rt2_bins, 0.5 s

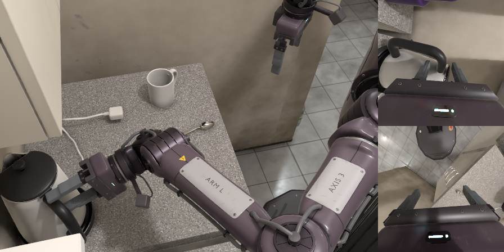R 306 37 267, 0 0 -100, 0 100 0, 110. L 529 600 196, 50 83 -23, 7 23 97, 55. Camera 129 758 865, 34 -53 -78, -85 -53 0

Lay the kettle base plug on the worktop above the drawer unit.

0 128 128 128 128 128 128 0 122 82 138 132 147 108 121
